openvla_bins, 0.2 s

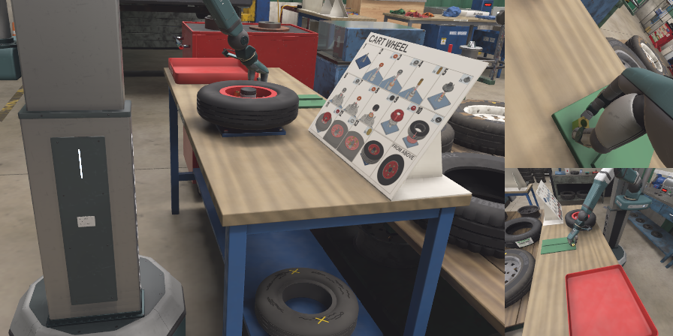R 20 -294 1815, -4 92 39, 78 -21 59, 4, tips 15 33 124, 16 60 125, 6 44 67. Base. Camera 1261, 5 -92 -39

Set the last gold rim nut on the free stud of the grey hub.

126 107 127 128 126 127 0 128 128 128 128 128 128 128 128 127 128 128 128
